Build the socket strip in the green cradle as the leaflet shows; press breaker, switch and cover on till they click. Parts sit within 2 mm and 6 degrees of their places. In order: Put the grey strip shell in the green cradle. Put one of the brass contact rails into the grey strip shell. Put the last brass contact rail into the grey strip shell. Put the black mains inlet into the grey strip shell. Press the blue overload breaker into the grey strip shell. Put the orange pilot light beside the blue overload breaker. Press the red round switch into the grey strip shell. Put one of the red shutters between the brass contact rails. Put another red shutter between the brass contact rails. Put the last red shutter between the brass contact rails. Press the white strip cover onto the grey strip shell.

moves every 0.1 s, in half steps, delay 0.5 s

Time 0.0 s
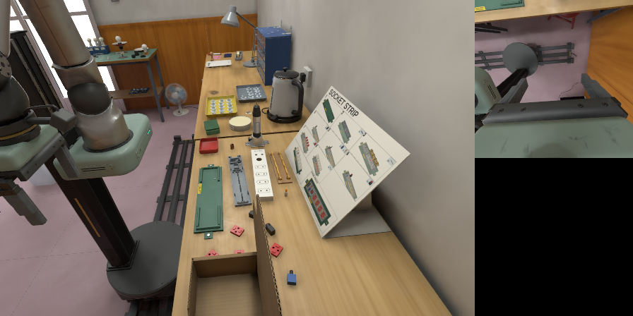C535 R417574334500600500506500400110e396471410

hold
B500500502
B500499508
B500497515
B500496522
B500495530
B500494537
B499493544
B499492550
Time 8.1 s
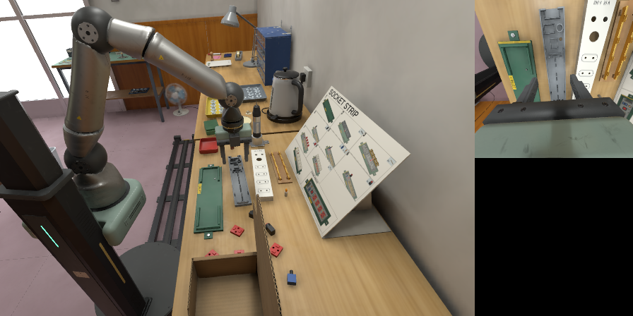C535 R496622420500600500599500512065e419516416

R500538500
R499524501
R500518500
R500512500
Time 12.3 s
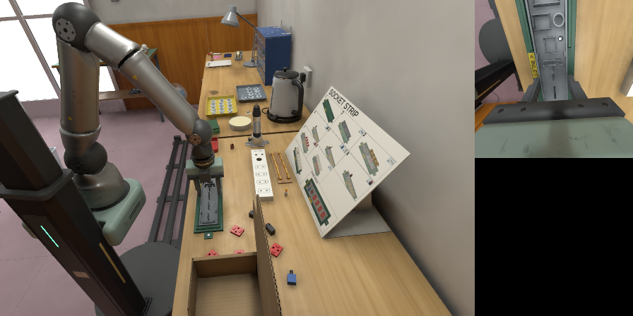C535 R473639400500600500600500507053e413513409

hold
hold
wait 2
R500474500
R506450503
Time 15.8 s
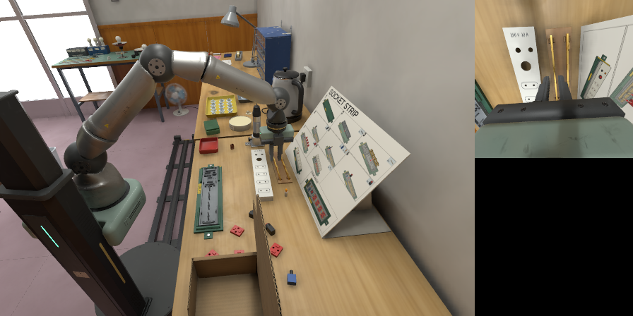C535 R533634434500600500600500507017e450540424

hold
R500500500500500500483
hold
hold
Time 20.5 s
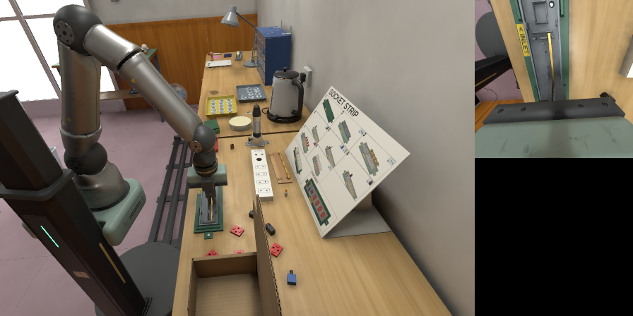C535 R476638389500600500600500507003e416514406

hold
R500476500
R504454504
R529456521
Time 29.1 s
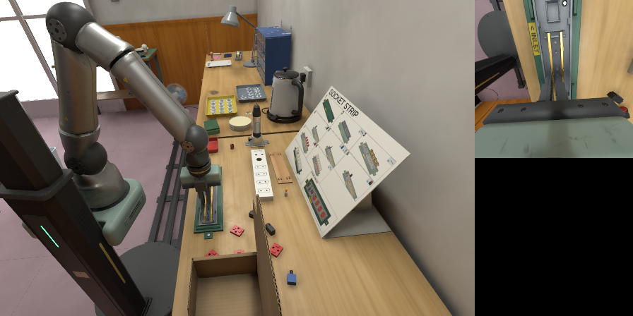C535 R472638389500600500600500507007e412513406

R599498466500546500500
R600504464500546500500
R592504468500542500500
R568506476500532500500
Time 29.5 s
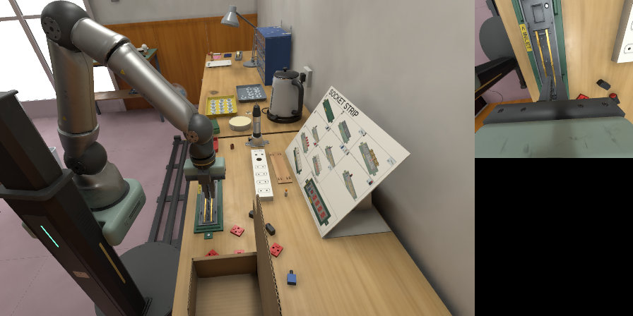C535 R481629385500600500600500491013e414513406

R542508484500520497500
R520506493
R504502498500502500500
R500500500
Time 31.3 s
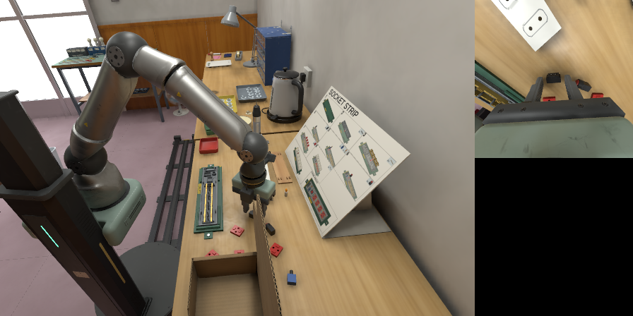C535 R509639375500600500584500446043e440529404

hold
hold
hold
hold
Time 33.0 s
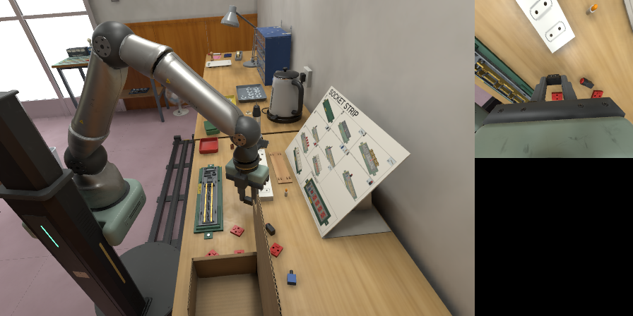C535 R502627384501600500589499455029e427520409

R443500586501472501500
R443502583500474500500
R447512579500474500500
R454522571500476500500
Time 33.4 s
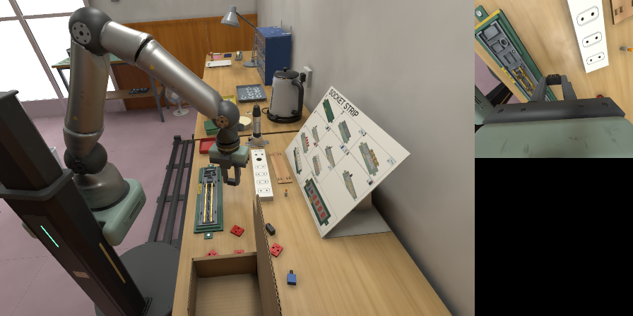C535 R490627403501600499597499475029e415514413

R470528548501486501500
R484528523501494501500
R495518506
hold
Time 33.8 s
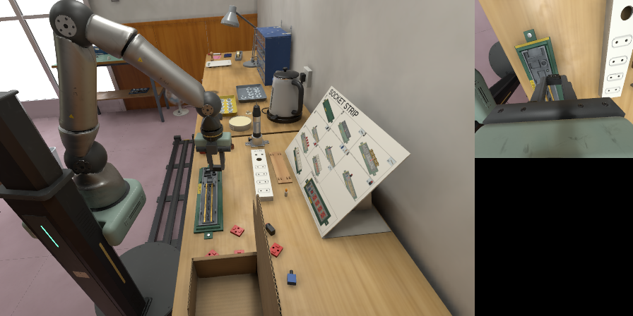C535 R477627422501600500600499496029e406511416

hold
hold
hold
hold
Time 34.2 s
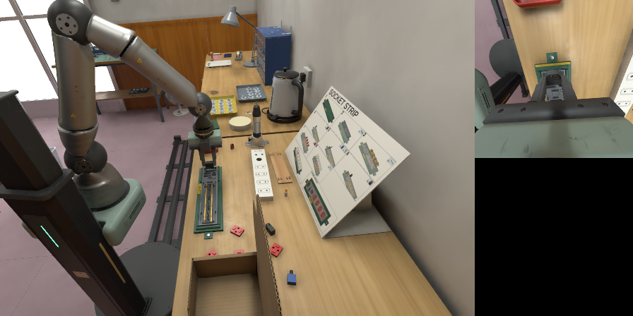C535 R471633431500600500600500506029e407511418

hold
R503506500499498510500
R503512500498498520500
R503512500499500516500
R500508500
R500504500
hold
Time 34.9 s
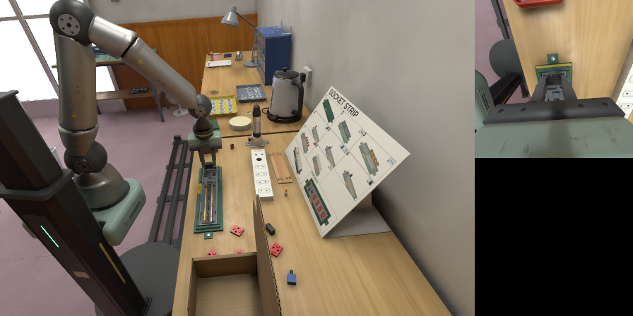C535 R471633431499600500600501506029e409512419

R503500500
R504500501
R504500501500500497500
R503502500500500492500
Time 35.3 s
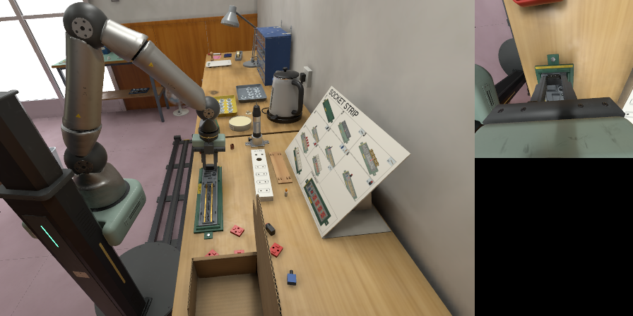C535 R471635431490600499599510506029e414514420

R501504501501500487500
R500506500501500487500
R500504500501500490500
R500504500500500494500
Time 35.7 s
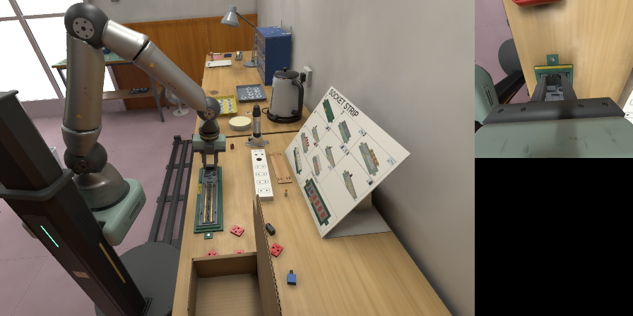C535 R472636431490600499599510506029e414514420

R500502500500500497500
hold
hold
R500500500500500500510
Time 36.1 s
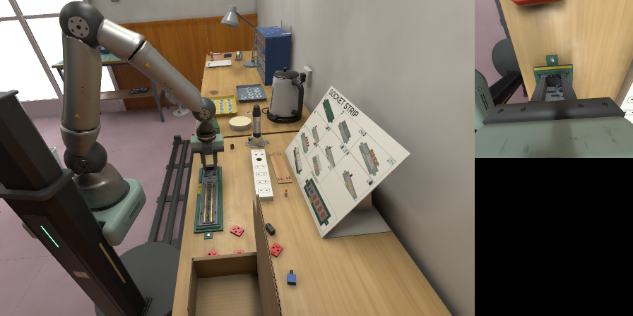C535 R471637431498600500600502507029e411513419

R500500500500500500508
hold
hold
hold
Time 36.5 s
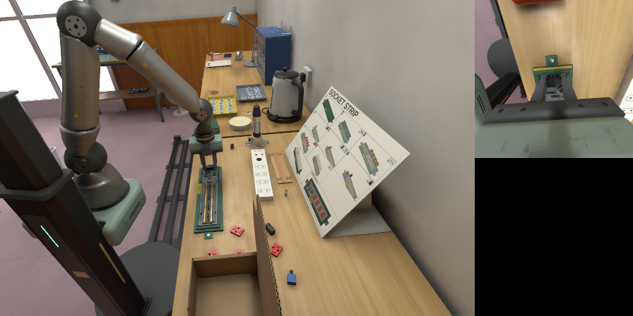C535 R471637431500600500600500507029e410512419

hold
R501474499
R507450493497500500500
R531450469490502499500
R560462446482504499495
R574480434479504500500
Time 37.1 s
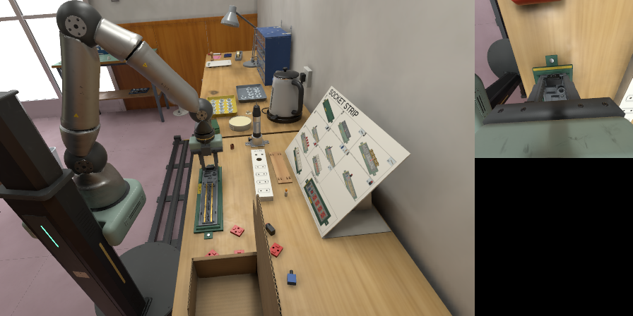C535 R471637431500600500600500507037e410512419

R579492429476504500500e557522506
R582498426476506500500
R582500426474506498500
R579500426474504498500
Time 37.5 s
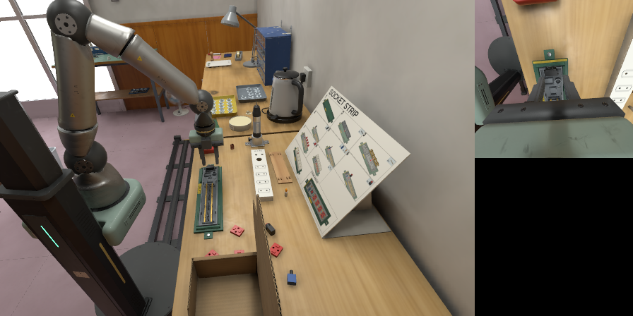C535 R476628426501600495600500506037e408512418

R576498423474504498500
R568498416474504498500
R561498412473504500500
R557498405473504500500
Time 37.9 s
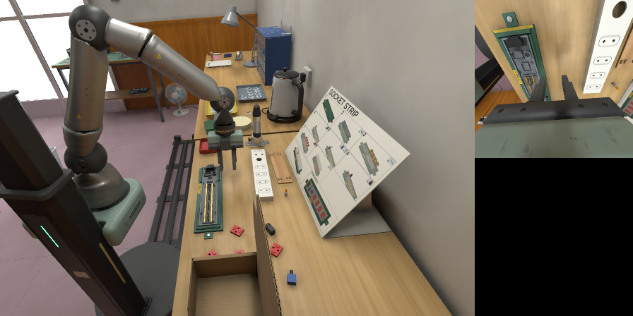C535 R494625410500597477600500502032e422517420

R549498402475504501500
R539498398476504500500
R532498397474504498500
R524498394473504500500
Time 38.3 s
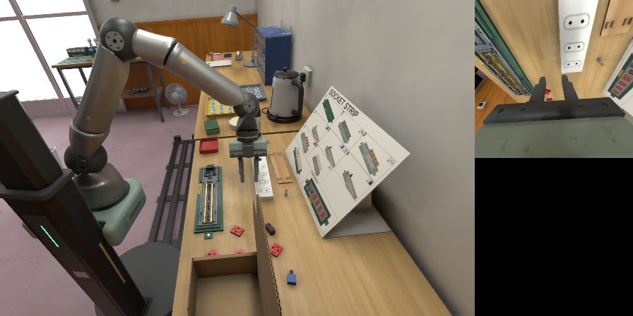C535 R508625395499592461600500499032e432524422

R521500394475504501500
R519498393476504502500
R519500393476504502500
R518504397476504500500
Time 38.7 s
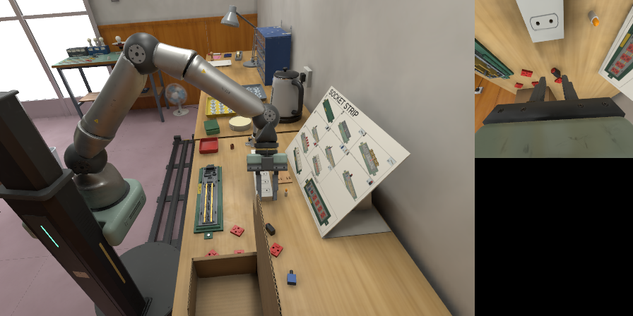C535 R520625370497581442600500495032e446535420

R517508407477504501500
R511514434485502502500
R506520464492500500500
R502514486496500499500
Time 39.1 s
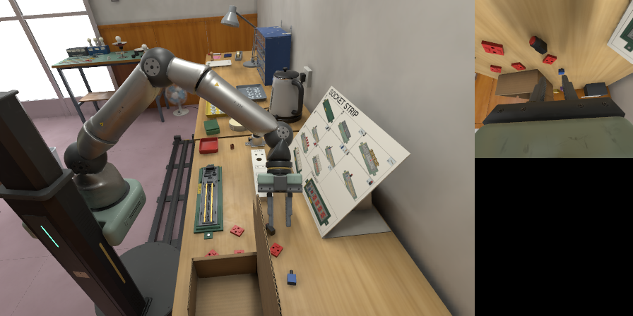C535 R525624346493569428600501491032e455544417

hold
hold
hold
hold
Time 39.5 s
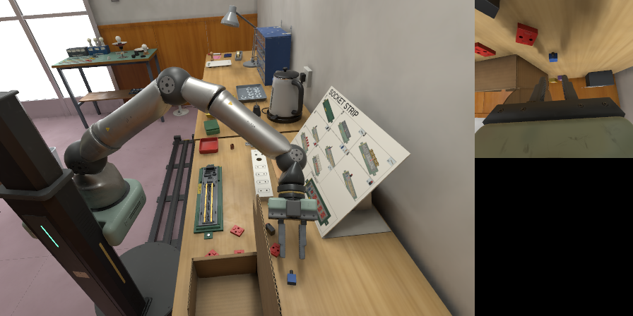C535 R528627328490558419599501488032e461554413

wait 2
R499518499500504500500
R496538496500508500500
R497546497
R497542500
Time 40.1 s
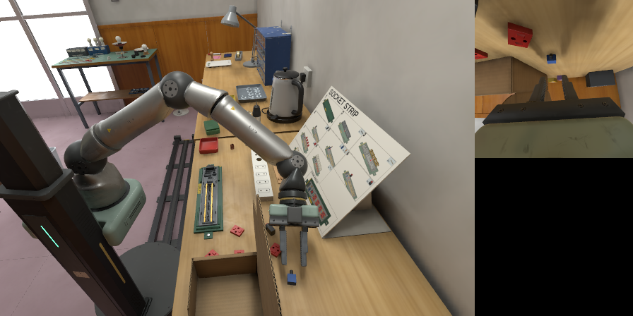C535 R528628327491557418599500488032e462554413

R500530500
R500518500
R500508500
hold
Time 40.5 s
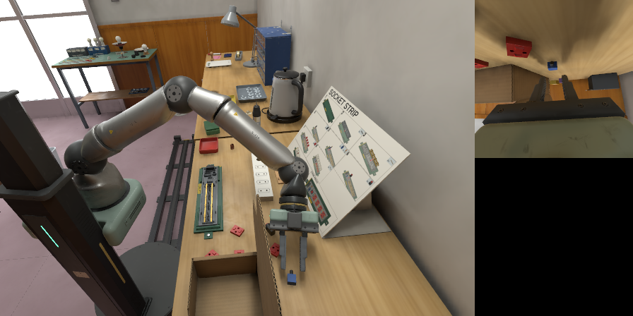C535 R528633327488557419599500485032e463557412

hold
R500500500501500501480
hold
hold
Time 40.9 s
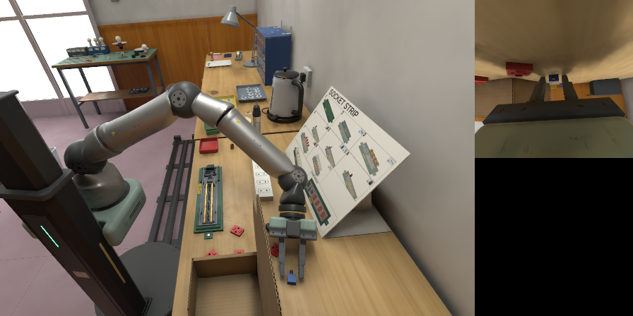C535 R528639327488557419599500485032e465561412

hold
hold
R500498500500500500490
hold
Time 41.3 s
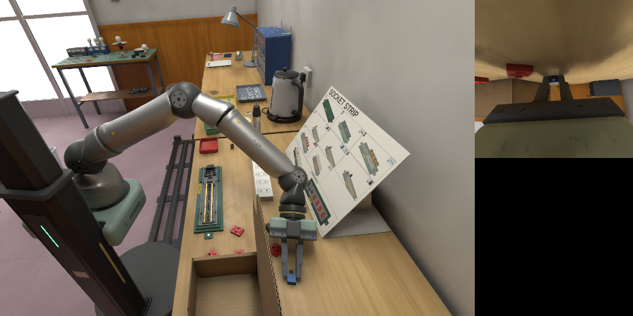C535 R528639327487558419599500485019e466561412

R500500500
hold
R500486500
R500460500
R495438512501500499500
R486428533504500498500
R476440559507500498500
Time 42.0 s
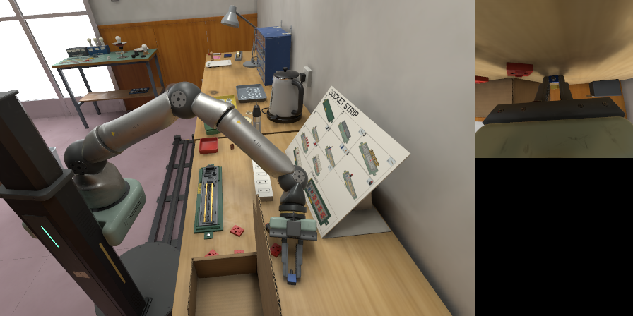C535 R528639327487558419599501485019e466561412

R465472582511500500500
R460492597514500499500
R458498600514498499500
R456500598515498498500
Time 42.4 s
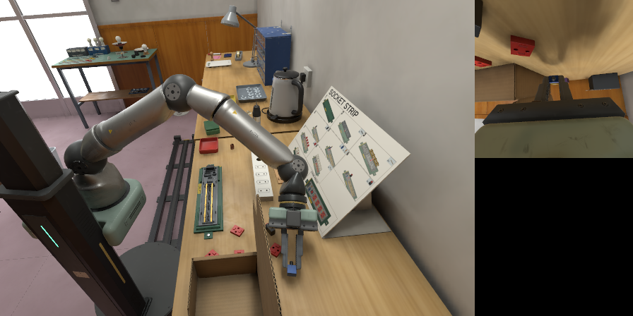C535 R526627330488559420599500485019e461552414

R456500598518500498500
R452502600525498499500
R448502599532496497500
R446502597541496497500
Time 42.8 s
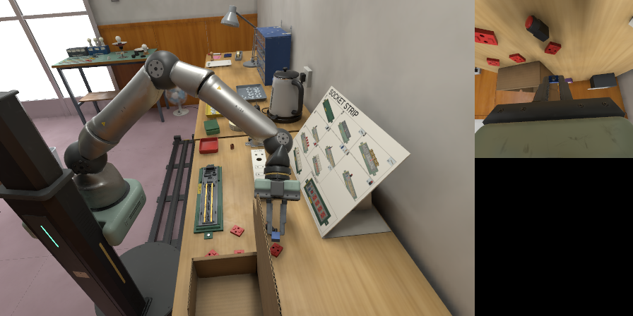C535 R518623351490566426599500487019e450540422

R441504597549494496500
R436506593558494496500
R436504591564492496500
R437502586566492498500
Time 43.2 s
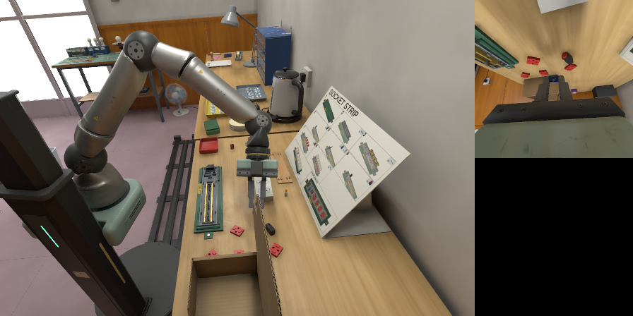C535 R509623370493577436599500489019e441531425

R436498582568492500500
R438496579568492500500
R438496579568492500500
R440504578565492500500
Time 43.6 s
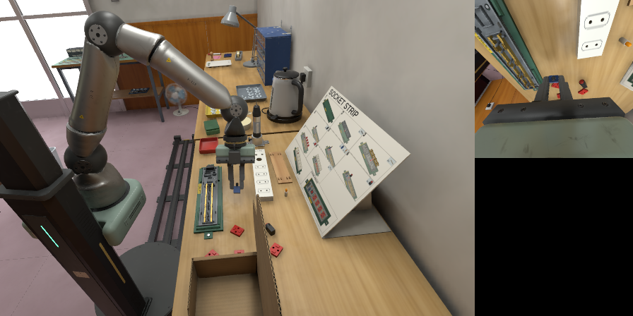C535 R495624391498595470600500494019e424519419

R442518572562492500500
R456530554548494501500
R480534528527498500500
R495528509510500501500
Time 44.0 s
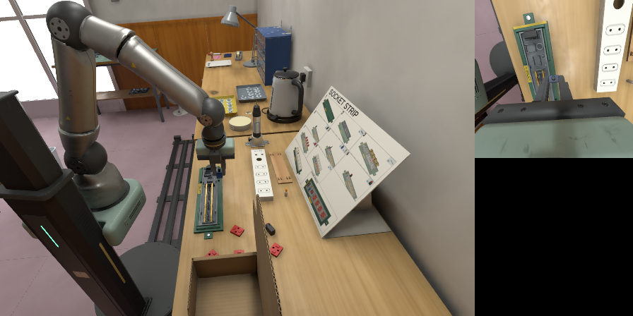C535 R479624412499597525600501501019e409512408

hold
hold
hold
hold
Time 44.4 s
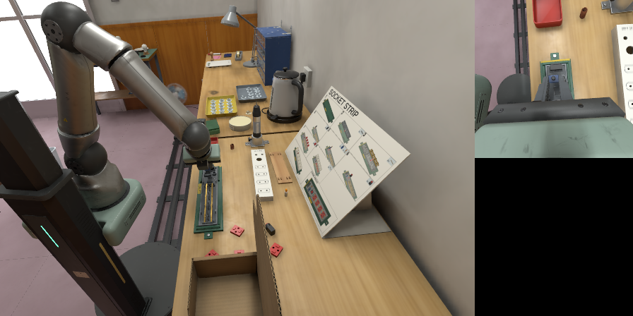C535 R470629424497583556600500506019e413513404

hold
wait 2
R499510499
R499516499
R499516499
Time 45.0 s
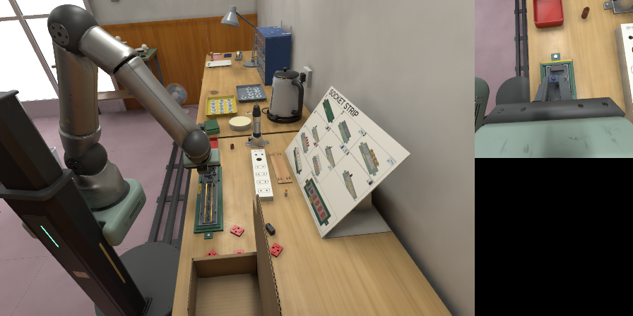C535 R470631424497582557600500506019e414514403

R500512500
R501510499
R501508499
hold
R500504500500500500500
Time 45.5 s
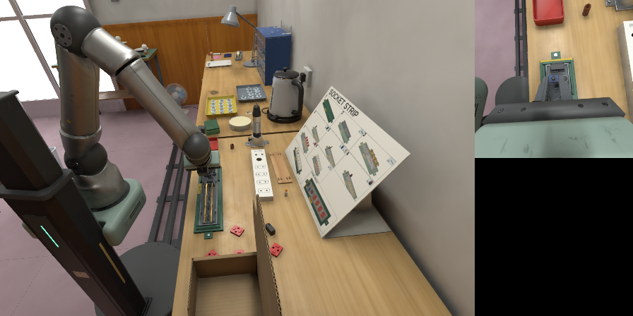C535 R469633423497582557600500506019e416515403

hold
hold
R500508500
R500512500
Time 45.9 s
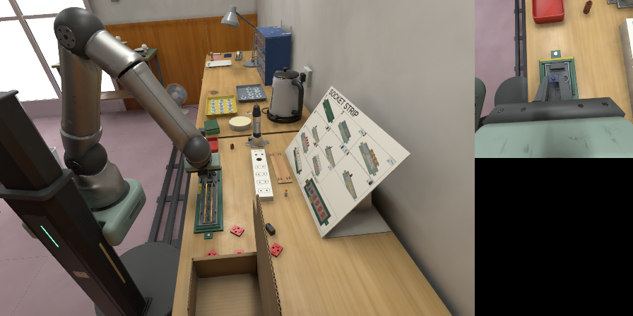C535 R469635424497582558600500506019e418515402

R500514500
R501516499
hold
hold
R500508497
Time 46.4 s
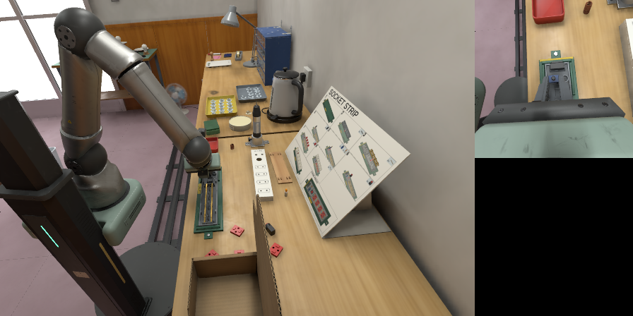C535 R469635424497581558600500506019e418515402

R500502497
hold
hold
R500502497499500501510
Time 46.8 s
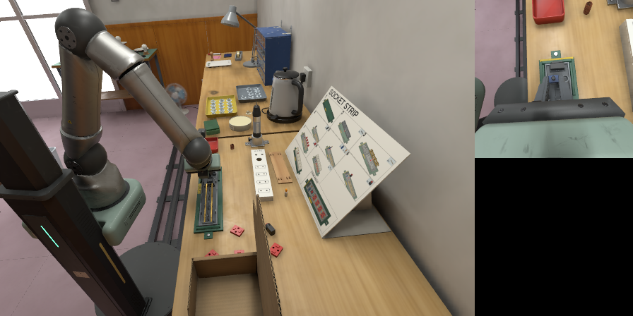C535 R469635424497581559600500506019e419516402

R500502497499500501507
hold
R500500500
hold
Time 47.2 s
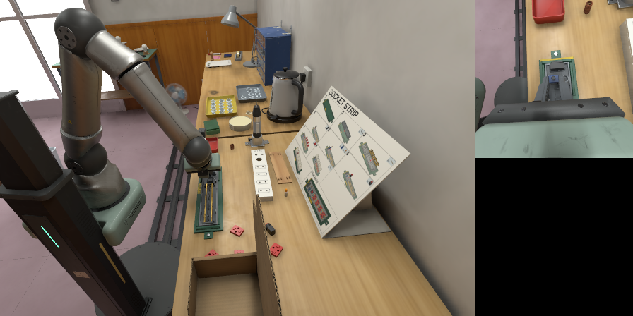C535 R469635424497581558600500506019e418515402

hold
R503476500
R513454495499502499500
R543462483489506498500
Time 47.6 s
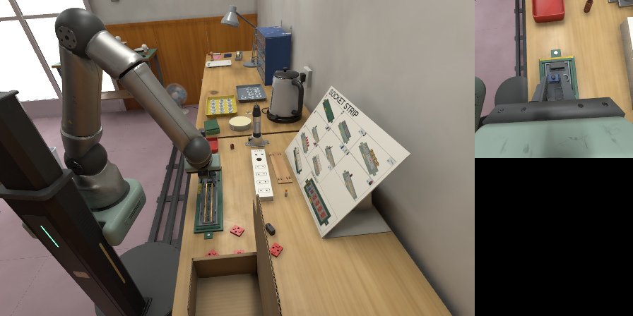C535 R469635423496582558600501506026e418515402

R578482468479510500500
R593496463476514500500
R596502463475514501500
R597504462475514501500
R596504460475514501500
